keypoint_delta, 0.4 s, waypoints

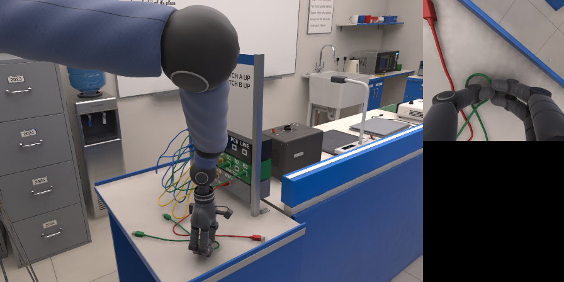R -32 653 809, 1 100 -1, -38 0 -92, 0, tips 0 -9 159, 15 5 160, -15 5 160. Base. Camera 1464, -1 34 94, 100 2 0

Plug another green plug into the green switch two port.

R502502516500500500500500500t500512492i500490494m500490494 B500500500
